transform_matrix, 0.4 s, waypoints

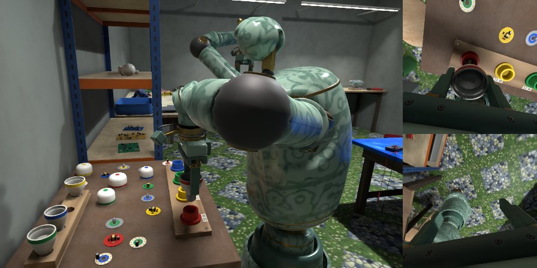R 91 -520 337, 0 1 -100, -68 -73 -1, 110. L 361 205 119, 0 -1 -100, 23 -97 1, 58. Base. Camera 365 783 411, -5 -96 -27, -100 4 2
right matrix: 0.730 -0.683 0.003 0.091 -0.683 -0.730 0.008 -0.520 -0.003 -0.008 -1.000 0.337; gripper: 0.110
left matrix: 0.972 0.233 0.001 0.361 0.233 -0.972 -0.006 0.205 0.000 0.006 -1.000 0.119; gripper: 0.058
base: 0.000 0.000 0.000

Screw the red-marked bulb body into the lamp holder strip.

right matrix: 0.730 -0.683 0.003 0.092 -0.683 -0.730 0.008 -0.520 -0.004 -0.008 -1.000 0.337
left matrix: 0.972 0.234 0.001 0.361 0.234 -0.972 -0.006 0.205 0.000 0.006 -1.000 0.107; gripper: 0.052
